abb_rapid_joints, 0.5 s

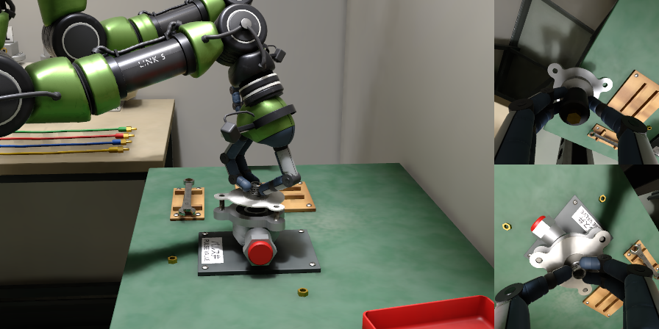R joints -24 -3 107 -28 -89 -117, 439 -95 102, -11 11 -99, -74 65 15, 10, tips 0 -14 129, 12 12 130, -12 14 131. L joints 26 1 105 41 -102 99, 457 323 121, 0 1 -100, 42 -91 -1, 26, tips 0 22 145, 12 -21 146, -12 -21 146. Torso joints 723. Base. Camera 366 -1021 457, 6 95 -32, 100 -6 0
T_ROB_R: MoveAbsJ [-24.0,-3.0,107.0,-27.8,-89.3,-117.5], vmax, fine, tool0;
T_ROB_R: g_MoveTo 9.6;
T_ROB_R: Set_thumb [0.0,-13.7,128.6];
T_ROB_R: Set_index [11.5,12.2,129.7];
T_ROB_R: Set_middle [-11.5,13.7,130.6];
T_ROB_L: MoveAbsJ [25.5,0.8,104.8,40.8,-102.2,99.3], vmax, fine, tool0;
T_ROB_L: g_MoveTo 26.2;
T_ROB_L: Set_thumb [0.0,21.8,144.5];
T_ROB_L: Set_index [11.5,-21.5,146.0];
T_ROB_L: Set_middle [-11.5,-21.5,146.4];
Set_torso [722.7];
Set_base [0.0,0.0,0.0];

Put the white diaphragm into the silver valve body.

T_ROB_R: MoveAbsJ [-24.0,-3.2,106.7,-27.8,-88.8,-117.3], vmax, fine, tool0;
T_ROB_R: g_MoveTo 0.0;
T_ROB_R: Set_thumb [0.0,-10.3,126.8];
T_ROB_R: Set_index [11.5,11.1,129.0];
T_ROB_R: Set_middle [-11.5,10.7,129.6];
T_ROB_L: MoveAbsJ [25.5,0.8,105.0,40.9,-102.3,99.4], vmax, fine, tool0;
T_ROB_L: g_MoveTo 11.4;
T_ROB_L: Set_thumb [0.0,-1.7,135.2];
T_ROB_L: Set_index [11.5,3.0,135.3];
T_ROB_L: Set_middle [-11.5,1.8,137.4];
Set_base [0.1,0.0,0.0];
